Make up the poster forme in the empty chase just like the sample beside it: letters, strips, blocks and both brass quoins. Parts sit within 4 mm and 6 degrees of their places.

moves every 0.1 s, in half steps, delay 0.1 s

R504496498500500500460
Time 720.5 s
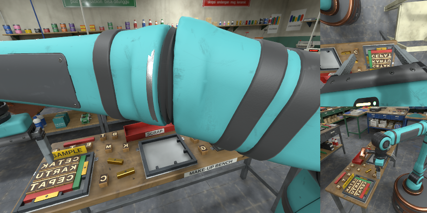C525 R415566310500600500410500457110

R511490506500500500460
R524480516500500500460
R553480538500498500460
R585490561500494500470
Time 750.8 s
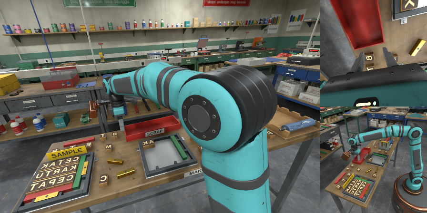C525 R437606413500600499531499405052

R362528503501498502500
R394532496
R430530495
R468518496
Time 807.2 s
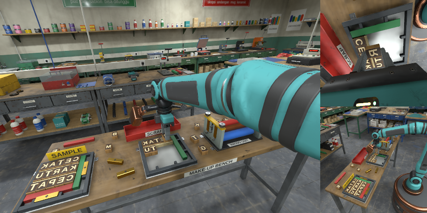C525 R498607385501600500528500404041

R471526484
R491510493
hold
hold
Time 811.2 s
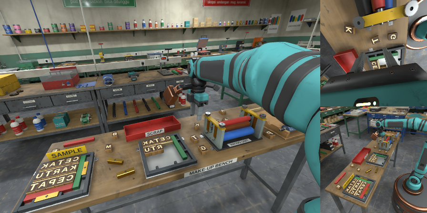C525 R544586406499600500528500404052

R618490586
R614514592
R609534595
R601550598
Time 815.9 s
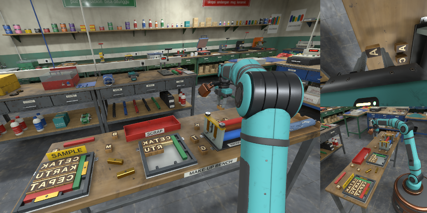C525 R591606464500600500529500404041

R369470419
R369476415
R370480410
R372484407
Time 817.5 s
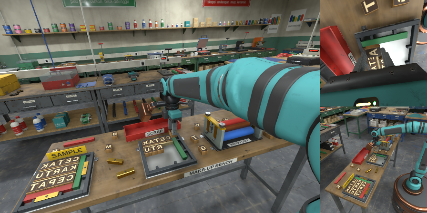C525 R507606391500600500529500404041

R461530451
R483522477498502501500
R494510492
hold
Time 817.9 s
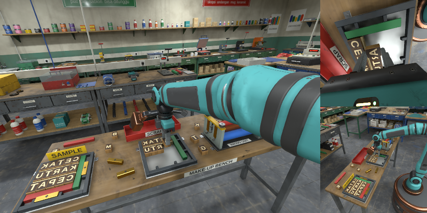C525 R502610385500600499528499404041

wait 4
R502498499
hold
hold
hold
R501514497
R499528498
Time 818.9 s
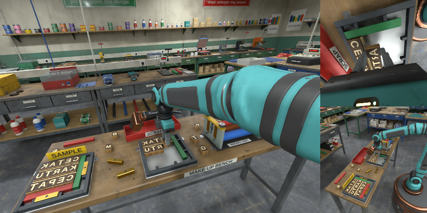C525 R502611385500600499528499404041

R497534499
R496526502
R498514501
R498506501
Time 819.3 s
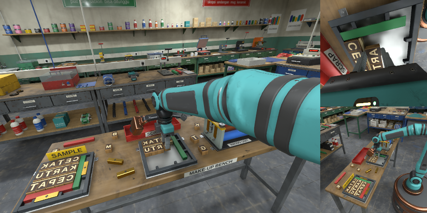C525 R501616385500600499528499404041

hold
hold
R499498498
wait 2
R502498499500500500510
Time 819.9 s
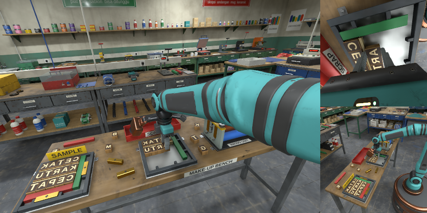C525 R501617385500600499528499404041

R502498499500500500506
hold
hold
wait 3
R509482505
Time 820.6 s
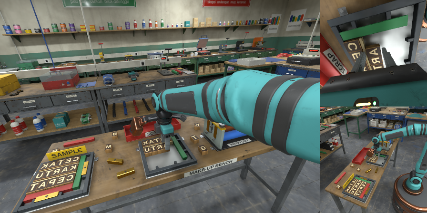C525 R501617385500600499528499404047

R521466517500502500500
R547452543503510501500
R570452566502518499500
R590452583500526500500
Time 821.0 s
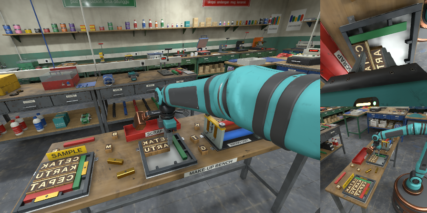C525 R508610392500600500523500403047

R599456592500530500505
R602456595500534500500
R602458595501534497500
R602458595501534497500
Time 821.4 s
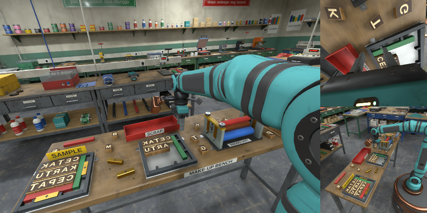C525 R526602409499600499503499400052

R602460593501532497500
R591464585502526499500
R577474571502518499500
R555498550501510497500
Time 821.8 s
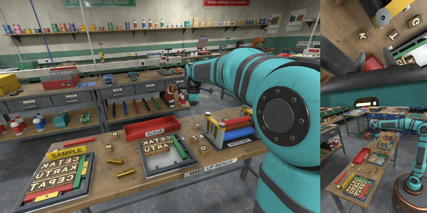C525 R542596425499600500486500401052

R535528531499506498500
R517564514
R507584506
R503580501
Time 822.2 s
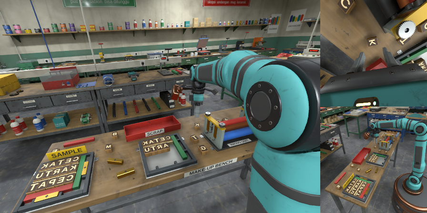C525 R547605430499600499483499401052

R499560498
R498530496
R498510496
hold
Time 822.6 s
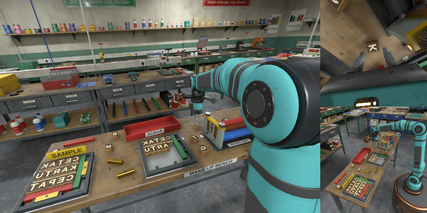C525 R547613430500600499484499401052

hold
hold
hold
R497496497
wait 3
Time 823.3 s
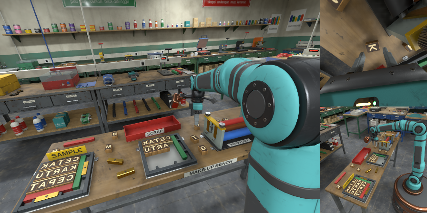C525 R547613430500600499484499401052

R499514498
R499530498
R499534498
R499522498
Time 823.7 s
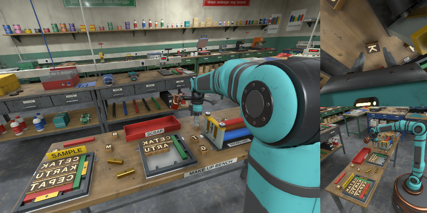C525 R547618430500600499484499401052

R499508498
R499502498
hold
R499498498502500499483
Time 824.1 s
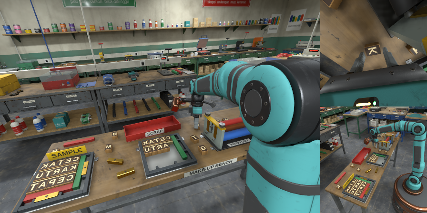C525 R547619430500600499484499401052

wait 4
R499496498500500500492
hold
hold
hold
R499472498
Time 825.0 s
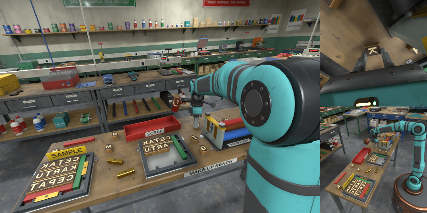C525 R547619430500600500484500401041

R498446496
R493422490
R482420477500496500500
R455432452500488500500
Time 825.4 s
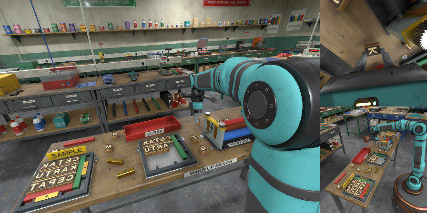C525 R546608429500600500484500401041

R430450424500480500500
R408470398500470500500
R396482386500464500500
R392498381498458501500
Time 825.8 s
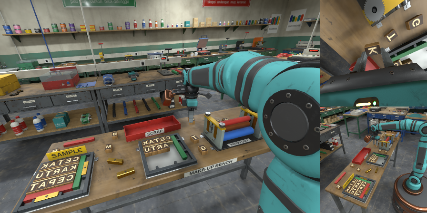C525 R531601413501600500501500400041

R393510383498458501500
R399524387499464503500
R408532398499472503500
R432538425499482503500
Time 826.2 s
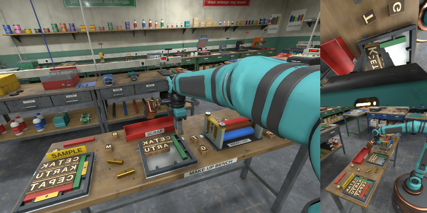C525 R513605392501600500524500403041

R458538453
R480528478
hold
hold
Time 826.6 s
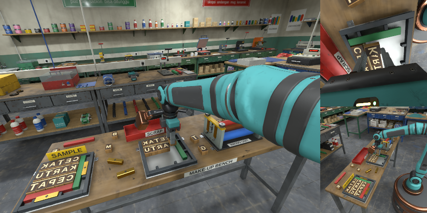C525 R507610386500600500528500404041

hold
hold
hold
R502498499
hold
hold
R502498499
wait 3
R499514498
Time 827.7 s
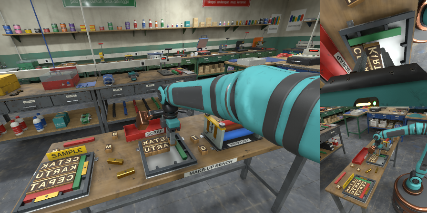C525 R507610387500600500528500404041

R499528498
R499534498
R498524501
R498514501
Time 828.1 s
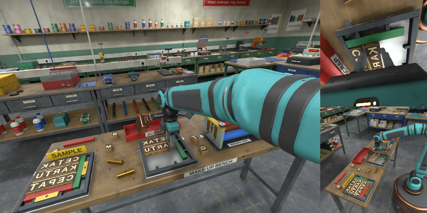C525 R507616387500600500528500404041

R496506502
hold
hold
hold
hold
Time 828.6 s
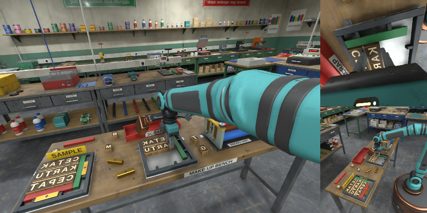C525 R506617387500600500528500404041

R502498499500498500510
R502498499500498500506
hold
hold
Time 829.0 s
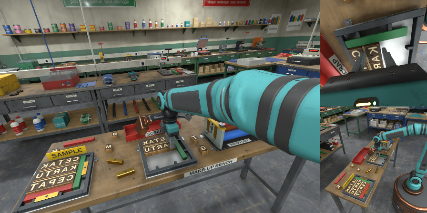C525 R507617387500600500529500404047

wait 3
R513476501
R532454504
R570432511
R602422519
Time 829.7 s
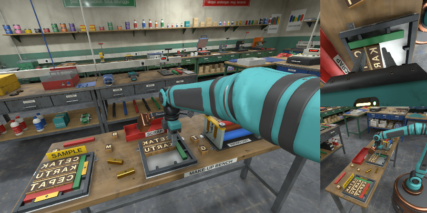C525 R512610388500600500529500404047

R624416529
R630412533499502498471
R631412535
R631414537
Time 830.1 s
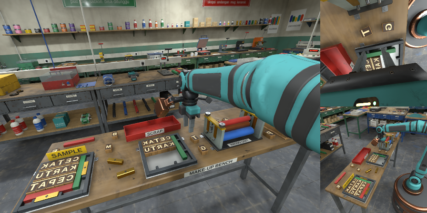C525 R535595394499600499528500404021

R631428541
R631446546
R636470552
R643488558
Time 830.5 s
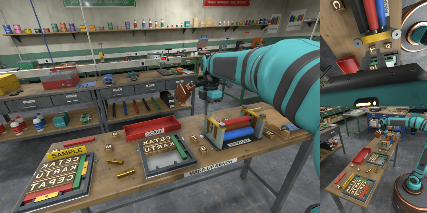C525 R558584402499600499528500404018

R648498564
R646500570
R644500575
R641500578
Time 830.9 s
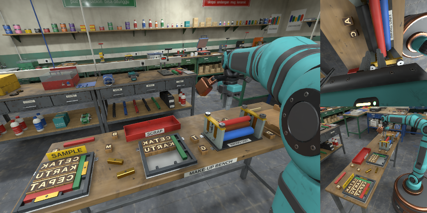C525 R585584415499600499528499404018

R639500584
R636500587
R631502591
R628508593502498499500
